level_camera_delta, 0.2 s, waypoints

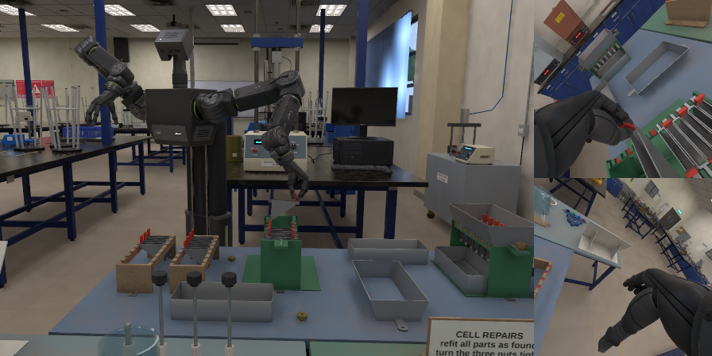R -584 66 1532, 0 100 0, -54 0 -84, 81, tips 13 -10 103, 18 89 104, 3 90 105, -11 90 102, -24 88 86. L 98 296 1373, -14 99 0, -99 -14 3, 1, tips 12 -33 104, 20 -46 106, 5 -47 105, -9 -35 47, -18 -35 43. Base. Camera 562, 0 17 99, 100 -1 0

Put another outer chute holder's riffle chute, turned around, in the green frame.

R500500500500500500500 L500505500501499499499t502483493i498510496m500506497r500500500l500500500 B500500500
